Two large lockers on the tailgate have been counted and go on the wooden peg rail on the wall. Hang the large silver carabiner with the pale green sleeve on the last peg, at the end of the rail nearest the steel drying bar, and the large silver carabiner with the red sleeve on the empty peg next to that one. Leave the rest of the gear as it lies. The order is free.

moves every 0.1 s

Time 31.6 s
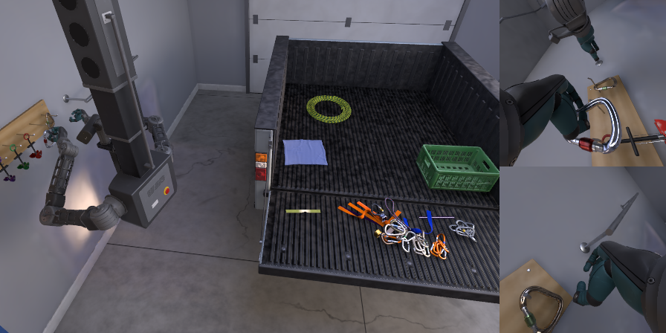C540 R211760692401514497494482598013t517527606i517567608m507543574r490540566e343776690 L211748627403502522479528406000t518465606i519445607m506456563r490457555e247803518

R534509535 L492499553500504499500
R533510534 L492499551500504499500
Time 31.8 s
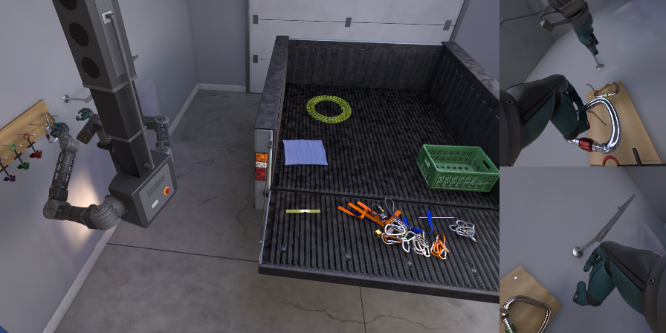C540 R218762700401514497494482598013t517527606i517567608m507543574r490540566e351777693 L209748638403503525477529407000t518465606i519445607m506456563r490457555e248800526

R528507528 L493499543499504499500
R520506520 L495499531499503499500
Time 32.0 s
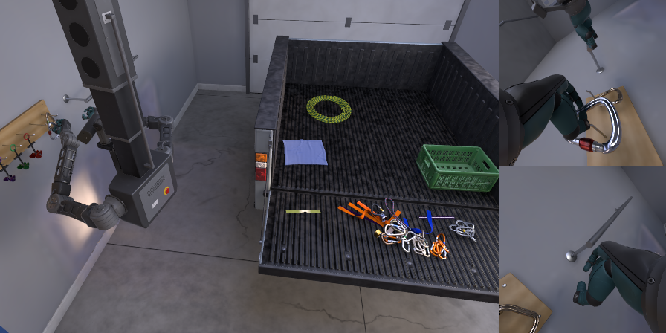C540 R223764705401514497494482598013t517527606i517567608m507543574r490540566e358779694 L208748646404504527475528407000t518465606i519445607m506456563r490457555e250797533

R511504511 L497499517
L498500507
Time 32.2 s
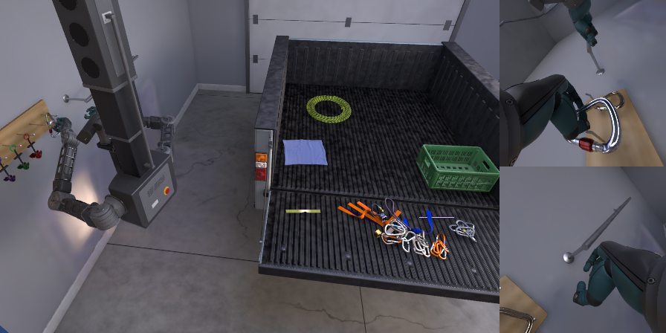C540 R225764707401514496494482598013t517527606i517567608m507543574r490540566e362780695 L208747649404504528475528407000t518465606i519445607m506456563r490457555e252795536

hold
hold
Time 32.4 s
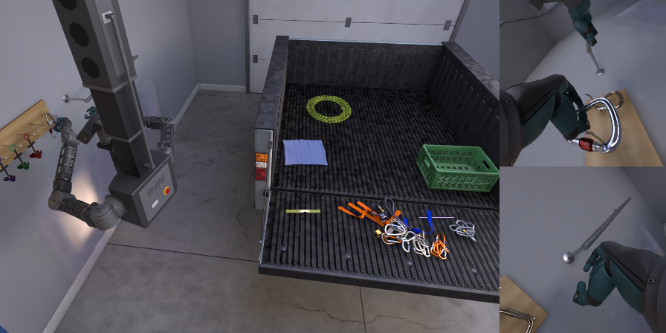C540 R225764707401514496494482598013t517527606i517567608m507543574r490540566e362780695 L207747649404504528475528407000t518465606i519445607m506456563r490457555e252795536

hold
hold
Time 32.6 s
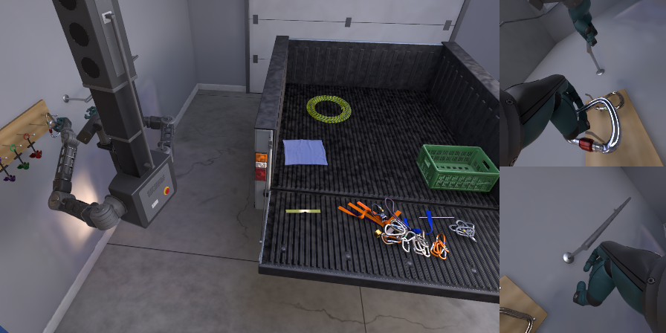C540 R225764707401514497494482598013t517527606i517567608m507543574r490540566e362780695 L207747649404504528475528407000t518465606i519445607m506456563r490457555e252795536

hold
L492499501
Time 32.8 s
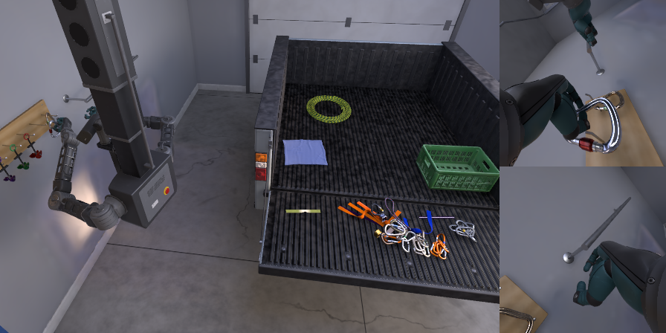C540 R225764707401514497494482598013t517527606i517567608m507543574r490540566e362780695 L207747649404504528474528407000t518465606i519445607m506456563r490457555e252795536

L483499502
L478499503
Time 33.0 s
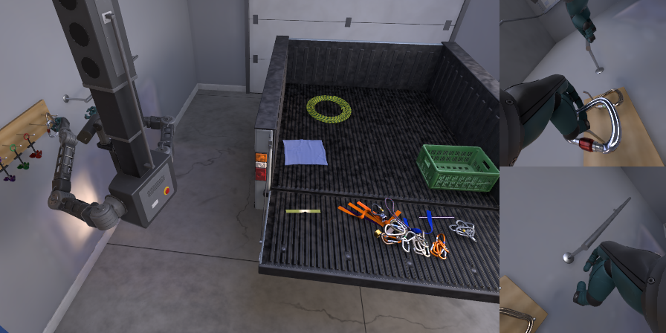C540 R225764707401514497494482598013t517527606i517567608m507543574r490540566e362780695 L203747650404504528475528407000t518465606i519445607m506456563r490457555e252794536

L479499503
L482501504
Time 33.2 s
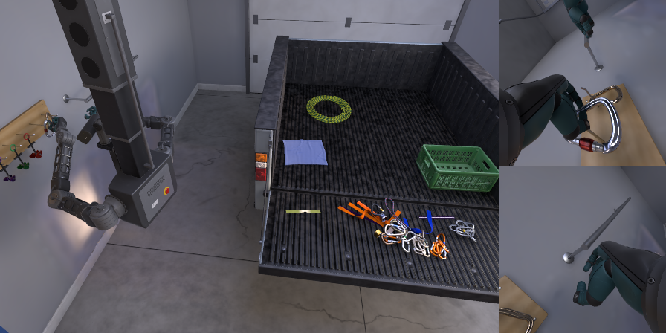C540 R225764707401514497494482598013t517527606i517567608m507543574r490540566e362780695 L199747650404504528475528407000t518465606i519445607m506456563r490457555e252793537

L484503506e499488501
L485503508e499485500
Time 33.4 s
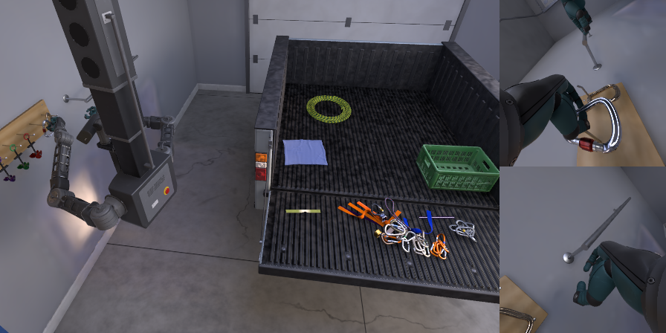C540 R225764707401514497494482598013t517527606i517567608m507543574r490540566e362780695 L196748652404504528475528407000t518465606i519445607m506456563r490457555e252791537

L484501507e499483499
Re501497500 L485504505e499486499
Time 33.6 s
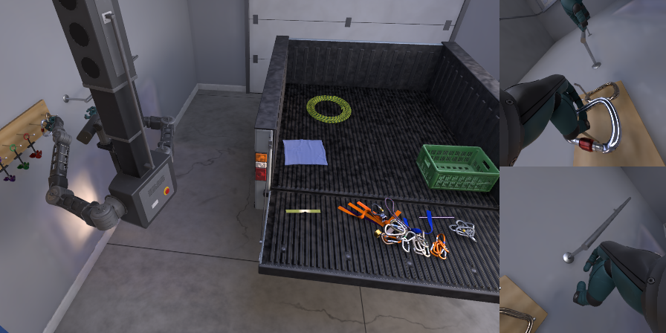C540 R225765707401514497494482598013t517527606i517567608m507543574r490540566e362780695 L193748653404504528475528408000t518465606i519445607m506456563r490457555e252788537

L486506502e499491498
L488510499e499500497
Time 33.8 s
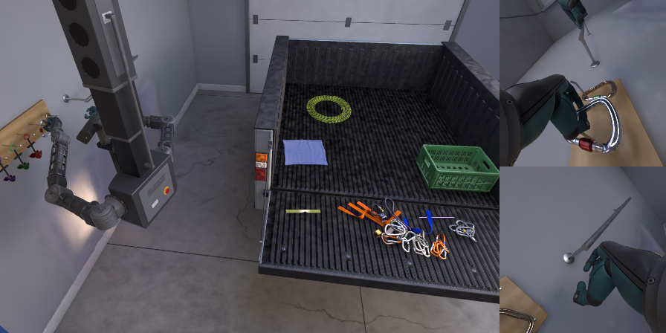C540 R225764707401514497494482598013t517527606i517567608m507543574r490540566e362779695 L190750654404504528475528408000t518465606i519445607m506456563r490457555e251785537

L491512498e499506496
L494509497
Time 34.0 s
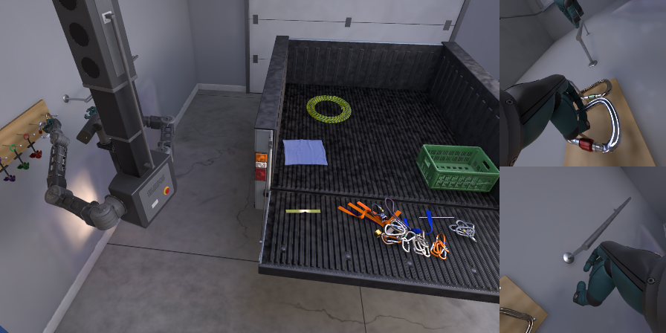C540 R225765707401514497494482598013t517527606i517567608m507543574r490540566e362779695 L188752653404504528475528408000t518465606i519445607m506456563r490457555e251787536

L496506498
hold
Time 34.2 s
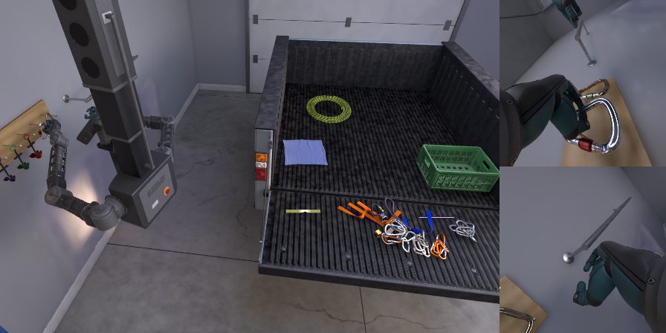C540 R225764707401514497494482598013t517527606i517567608m507543574r490540566e362779695 L188753653404504528474528408000t518465606i519445607m506456563r490457555e251787536

hold
hold
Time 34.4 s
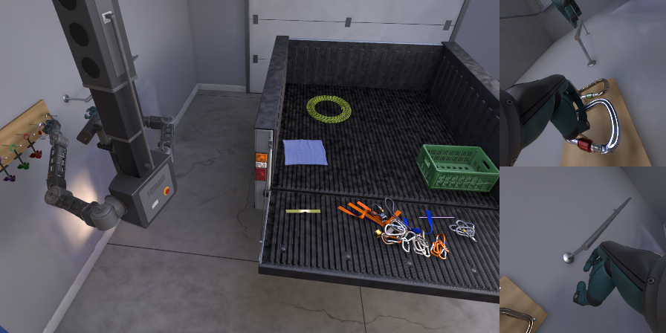C540 R225764707401514497494482598013t517527606i517567608m507543574r490540566e362779695 L188753653404504528475528408000t518465606i519445607m506456563r490457555e251787536

Lt501489495i503512491
Lt500496498i501505497
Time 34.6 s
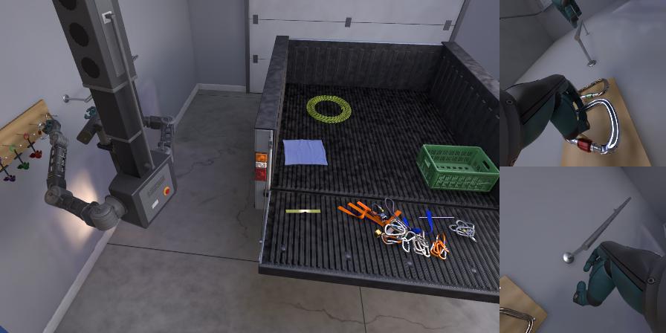C540 R225764707401514497494482598013t517527606i517567608m507543574r490540566e362779695 L188753653404504528475528407000t518465606i519445607m506456563r490457555e251787536

Lt500501500i500499500
Lt500504501i500497500
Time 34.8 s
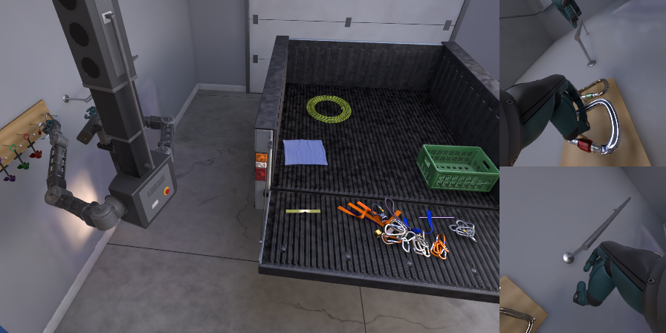C540 R225764707401514497494482598013t517527606i517567608m507543574r490540566e362779695 L188753653404504528475528407001t517466607i519444608m506456563r490457555e251787536

Lt500505501i499495500
Lt500509499i499488499m500501505r500502505
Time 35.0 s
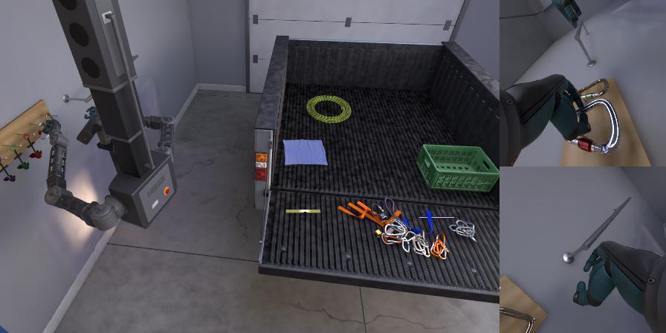C540 R225764707401514497494482598013t517527606i517567608m507543574r490540566e362779695 L188753653404504528475528407006t517469607i518441608m506456563r490457555e251787536

Lt500506501i499490500m500500506r500501505
Lt500503499i499494500m500500506r500501505
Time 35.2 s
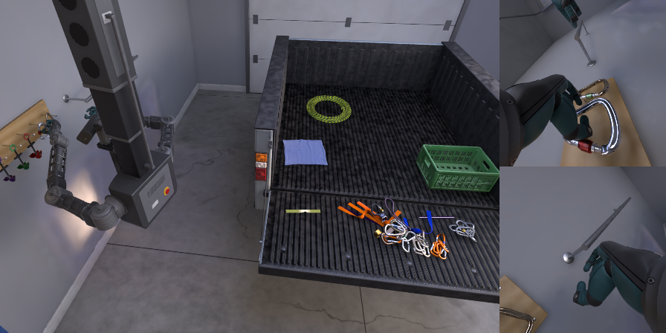C540 R225764707401514497494482598013t517527606i517567608m507543574r490540566e362779695 L188753653404504528475528407015t517474607i518433607m506456568r490458560e251787536

Lm500500506r500501506
Lt500499499m500501505
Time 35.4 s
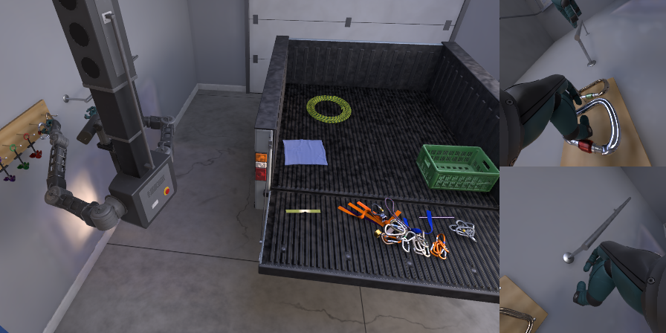C540 R225764707401514497494482598013t517527606i517567608m507543574r490540566e362779695 L188753653404504528475528407014t518474606i517433607m506456572r490459563e251787536

Lr500501504
hold
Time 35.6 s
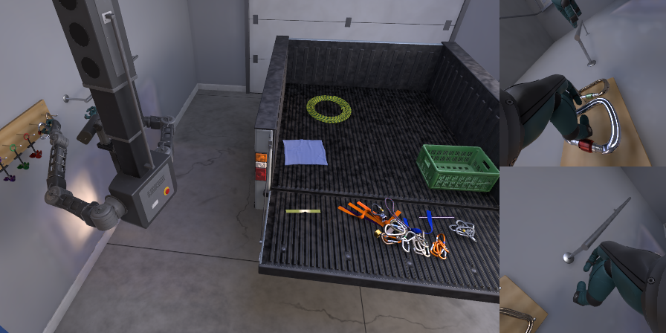C540 R225764707401514497494482598013t517527606i517567608m507543574r490540566e362779695 L188753653404504528475528407014t517473606i517433607m506457574r490460565e251787536

L501500500
L507500499
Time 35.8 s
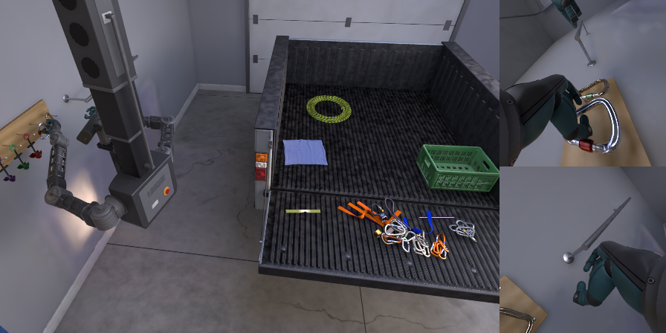C540 R225764707401514497494482598013t517527606i517567608m507543574r490540566e362779695 L188753653404504528475528407013t517473606i517433607m506457574r490460566e251787536

L514500497
L523500496
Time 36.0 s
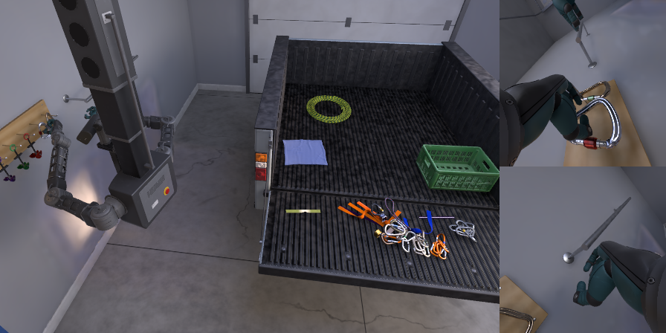C540 R225764707401514497494482598013t517527606i517567608m507543574r490540566e362779695 L191753652404504528475528407013t517473606i517433607m506457574r490460566e250789535

L529500494
L532502488
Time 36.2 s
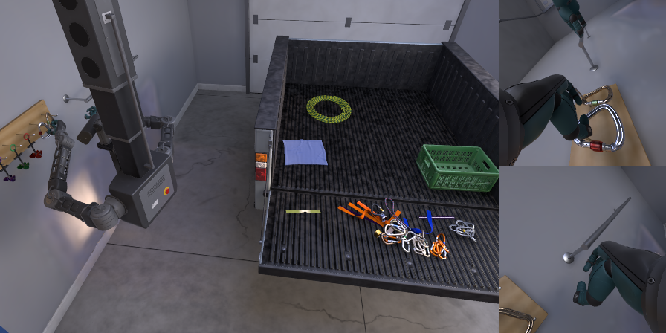C540 R225764707401514497494482598013t517527606i517567608m507543574r490540566e362779695 L198753651404504528474528408013t517473606i517433607m506457574r490460566e250791534

L531504480
R500500500 L529507470
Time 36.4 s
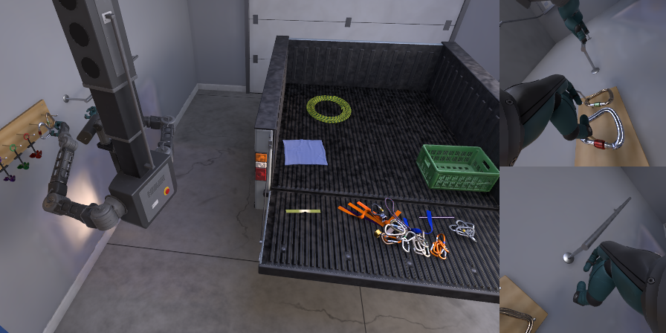C540 R225764707401514497494482598013t517527606i517567608m507543574r490540566e362779695 L204754646404504528474528408013t517473606i517433607m506457574r490460566e249794530

L526509462
L524510457
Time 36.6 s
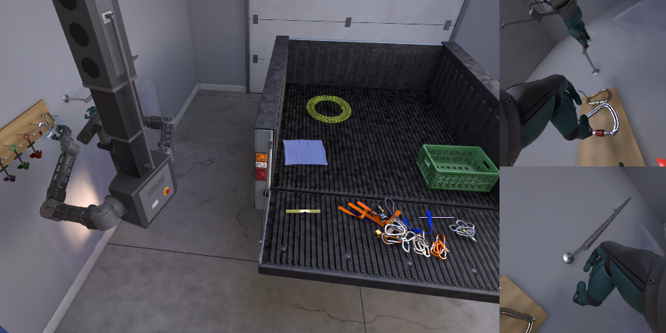C540 R225764707401514497494482598013t517527606i517567608m507543574r490540566e362779695 L209756638404504528474528407013t517473606i517433607m506457574r490460566e247798523

L523510456e494515460
L523510457e496513461
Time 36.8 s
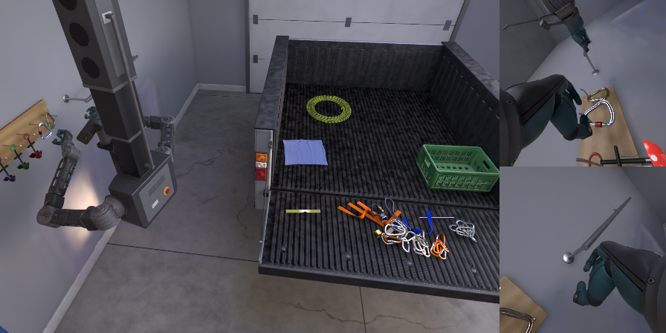C540 R225764707401514497494482598013t517527606i517567608m507543574r490540566e362779695 L214758629404504528474528408013t517473606i517433607m506457574r490460566e245801515

L521509461e498511465
L516507470
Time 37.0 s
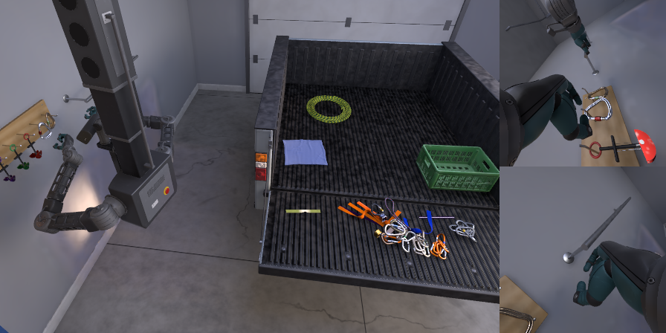C540 R225764707401514496494482598013t517527606i517567608m507543574r490540566e362779695 L218760621404504528474528407013t517473606i517433607m506457574r490460566e245804508

L510504480
L504502491
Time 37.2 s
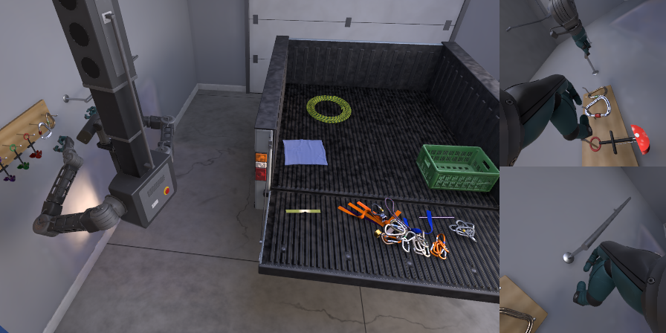C540 R225764707401514496494482598013t517527606i517567608m507543574r490540566e362779695 L220760618404504528474528407013t517473606i517433607m506457574r490460566e245805504

L501501497
hold
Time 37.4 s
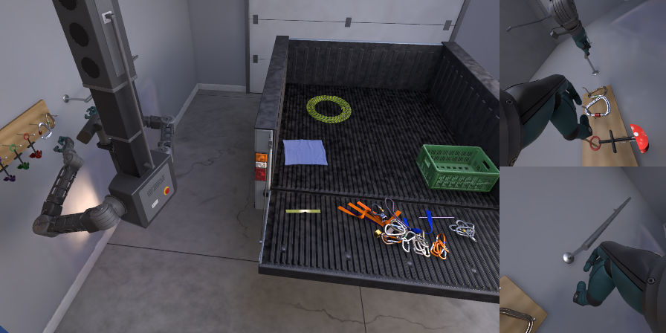C540 R225764707401514497494482598013t517527606i517567608m507543574r490540566e362779695 L220760617404504528474528407013t517473606i517433607m506457574r490460566e245805503

hold
hold
